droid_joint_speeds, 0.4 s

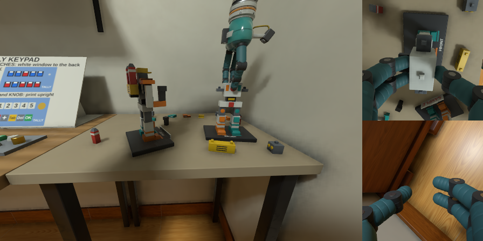R joints 41 -11 146 43 86 24 89, -127 -243 275, -62 -1 -78, 52 74 -42, 25, tips 0 -22 145, 12 21 147, -12 21 147. L joints 133 34 -88 69 -72 89 -108, 570 -13 937, 2 2 -100, -98 -18 -3, 26, tips 0 21 145, 12 -22 147, -12 -22 146. Torso joints 371. Base. Head 16 17. Camera 183 26 938, 92 27 -29, 28 -96 0

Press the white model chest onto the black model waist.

[0.00, 0.00, 0.00, 0.00, 0.00, 0.00, 0.00, 0.80, 0.000, 0.000, 0.000, 0.000, 0.000, 0.000, 0.000, 0.000, 0.000, 0.07, 0.02, 0.04, -0.07, 0.04, 0.11, -0.03, 0.70, 0.000, 0.023, 0.003, 0.000, -0.019, 0.002, 0.000, -0.019, 0.002, 0.000, 0.000, 0.000, 0.000, 0.00, 0.00]
